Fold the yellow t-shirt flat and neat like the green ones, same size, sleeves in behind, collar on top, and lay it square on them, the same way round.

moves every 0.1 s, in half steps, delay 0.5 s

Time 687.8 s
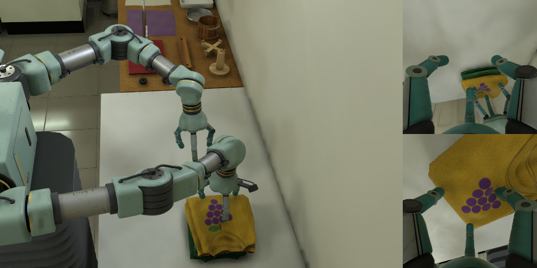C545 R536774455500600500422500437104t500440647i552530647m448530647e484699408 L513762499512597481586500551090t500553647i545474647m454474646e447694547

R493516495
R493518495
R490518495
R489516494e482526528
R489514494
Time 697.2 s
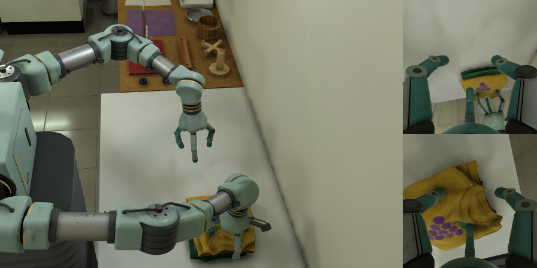C545 R542782427500600500422500437103t500440646i551530647m449530646e489702383 L513762499512597481586500551090t500553647i545474647m454474646e447694547

R497472497
R496468496
R494468497m501500500
R494470497
R496472498
R497470497
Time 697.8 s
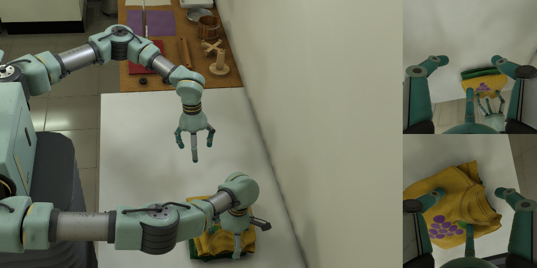C545 R542780427500600500422500437104t500440647i551530647m448530647e489701383 L513762499512597481586500550090t500553647i545474647m454474646e447694547

R497466497
R497472497
hold
hold
R496496498
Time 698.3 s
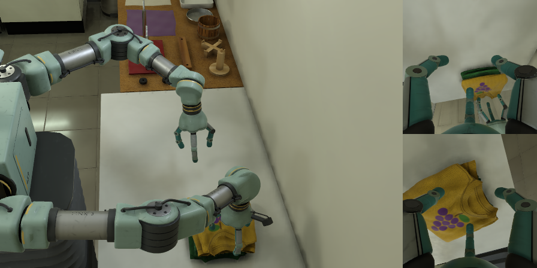C545 R542774427500600500422500437104t500440647i551530647m448530647e489696382 L513762499512597481586500551090t500553647i545474647m454474646e447694547

hold
Rt500496500i504502500m496502500 Lt500504500i504498500m496498500
R496492498t500487500i512507500m489506500 L492492500t500512500i511493500m489494500
R496486498t500480500i518510500m482510500 L484486501500502500500t500521500i518490500m482490500
R496478498t500486500i515509499 L477478502t500521500i522488499m479487500
R494476500t500492499i508505499m492505499 L474476502501504499500t500514500
R496474501t500497500 L470474500501504499500t500509499i508495499
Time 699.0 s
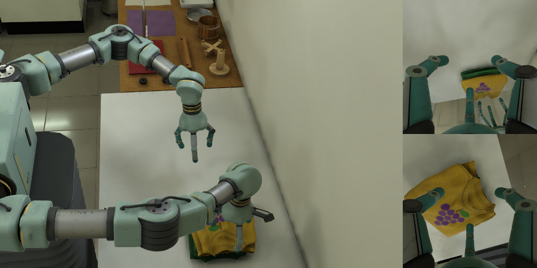C545 R542770427500600500422500437104t500440647i552530647m448530647e489694381 L513762499512597481586500551090t500553647i545474647m454474646e447694547

R493474501 L469474502503506500500t500505499
R493472501t500499500 L466474501503506500500t500502500
R491472502 L463476501503506500500
R491472502 L459474500503506500500
R490474504 L457476501503506500500
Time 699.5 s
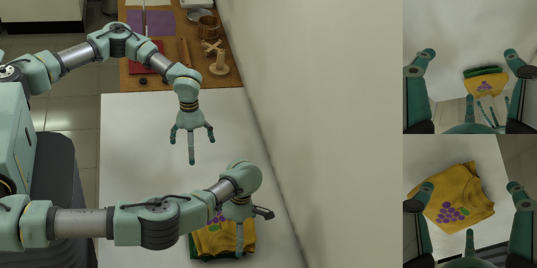C545 R542767427501600500422500437142t500420647i570541646m430541647e489692381 L509759499512597481587499549142t500579647i570460646m430459647e444692550

R490472504 L455476501504508499500
R490472504 L452478501
R487474504 L450478499503506500500
R486476505 L450482499503506500500
R486478505 L452482498503508500500
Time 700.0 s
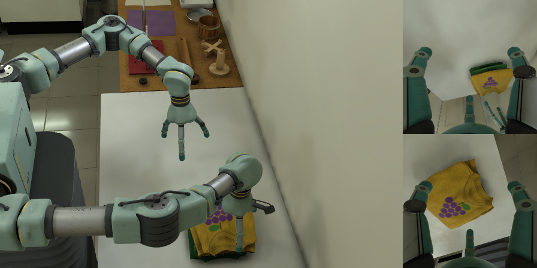C545 R541761428501600500422500437142t500418647i571541646m429541647e489688380 L502754500511598482589498545142t500582647i571459646m429459647e439688554

R486478505 L451486497503508500500
R484480506 L451488497503506500500
R484480506 L451488497503506500500
R484482506 L453490497503506500500
R486484505 L455492495503506500500
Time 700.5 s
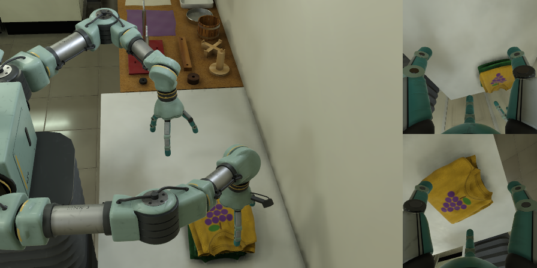C545 R539756430501600500422500437142t500418647i571541646m429541647e489684380 L491750500511598484591496540142t500582647i571459646m429459647e433686559

R486486505 L458494495503506500500
R487488504e501506504 L461494496
R487490504 L463496496501504499500
R489492502 L469496496
L479498498
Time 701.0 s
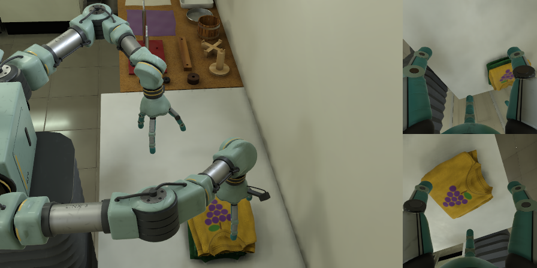C545 R536752432500600500422500437142t500418647i571541646m429541647e489682379 L481747500511598486593495536142t500582647i571459646m429459647e428684562

L490496498501502501500
hold
R497498497
L497498497
R494496497
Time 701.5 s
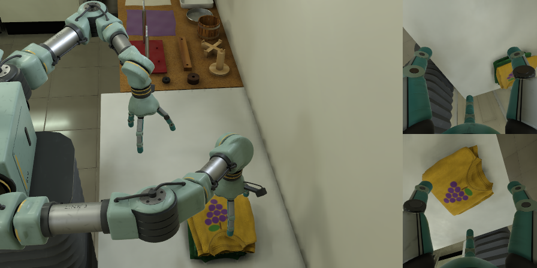C545 R534750433500600500422500437142t500418647i571541646m429541647e489681378 L473747500511598487594494533142t500582647i571459646m429459647e424684564

R487490495
R479484492500502500500
R471478489500504500500
R465474486500506500500
R460472483500506500500
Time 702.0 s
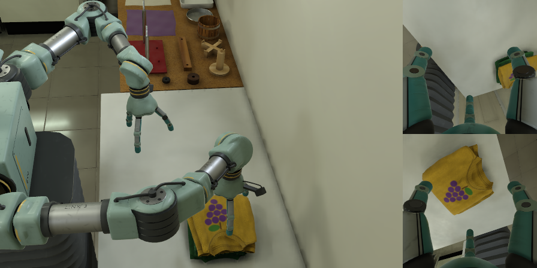C545 R533750433500600500422500437142t500418647i571541646m429541647e489681378 L472747500510599487595494532142t500582647i571459646m429459647e425684564

R454472480500508500500
R448474479501508501500
R444474478501508501500
R442476475501506501500
R437478473500508500500
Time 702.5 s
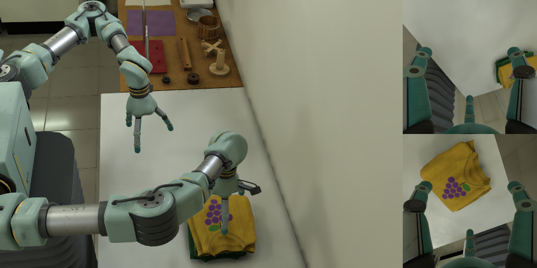C545 R528746432501600500420500439142t500418647i571541646m429541647e488678373 L472747500510599487595494532142t500582647i571459646m429459647e425684564

R436480472500508500500
R433482472499508501500
R435486470499506501500
R435488470501506501500
R439490472501506501500
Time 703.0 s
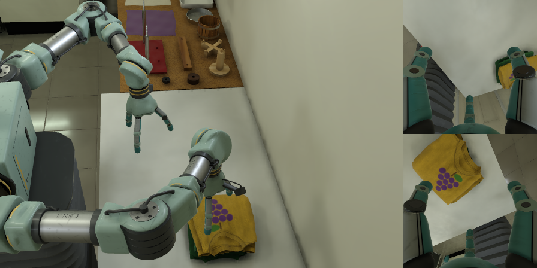C545 R517741427501600500417501444142t500418647i571541646m429541647e486674362 L472747500510599487595494532142t500582647i571459646m429459647e425684564

R440494473501506501500
R447496475499506501500
R454498480
R471496486
hold
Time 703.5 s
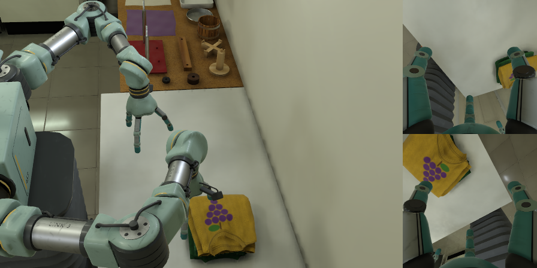C545 R503738421501600500414501449142t500418647i571541646m429541647e483672352 L472747500510599487595494532142t500582647i571459646m429459647e425684564

R496498498
hold
hold
hold
hold
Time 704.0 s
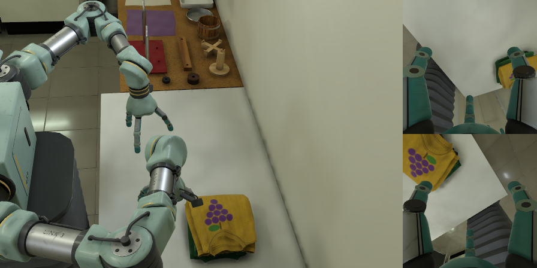C545 R493737416501600500413500451142t500418647i571541646m429541647e482671347 L472747500510599487595494532142t500582647i571459646m429459647e425684564

R499498499
R500498500
hold
hold
hold
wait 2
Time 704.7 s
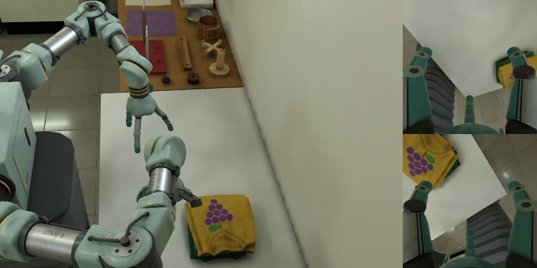C545 R493737417500600500413500451142t500418647i571541646m429541647e482672348 L472747500510599487595494532142t500582647i571459646m429459647e425684564

hold
hold
hold
hold
hold
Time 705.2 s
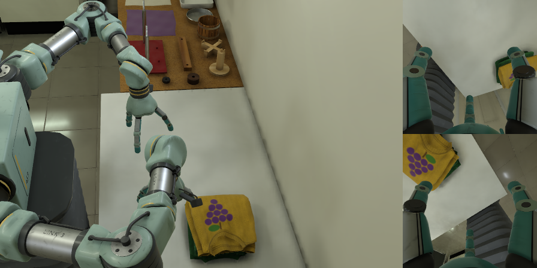C545 R493737417500600500413500451142t500418647i571541646m429541647e482672348 L472747500510599487595494532142t500582647i571459646m429459647e425684564

hold
hold
hold
hold
hold
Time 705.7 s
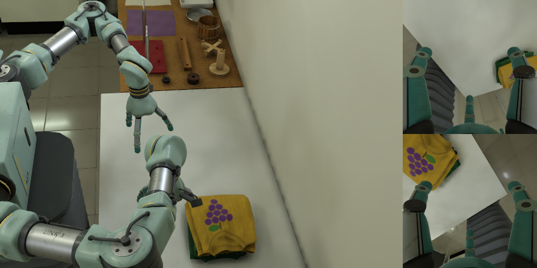C545 R493737417500600500413500451142t500418647i571541646m429541647e482672348 L472747500510599487595494532142t500582647i571459646m429459647e425684564

done
